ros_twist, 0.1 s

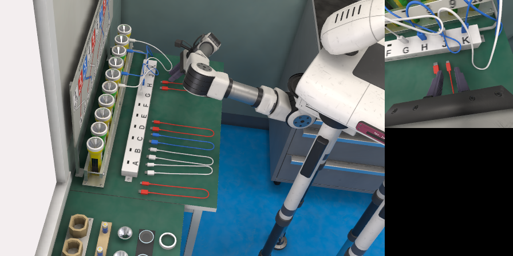R 776 -66 823, 48 31 -82, 54 -84 0, 28. Base. Camera 24 1297 2285, 28 -60 -75, -84 -53 12

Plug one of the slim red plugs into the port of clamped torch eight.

twist: {linear: {x: 0.030, y: 0.024, z: -0.055}, angular: {x: 0.00, y: 0.00, z: 0.00}}
gripper: {position: 0.028}
cmd_vel: {linear: {x: 0.000, y: 0.000}, angular: {z: 0.00}}
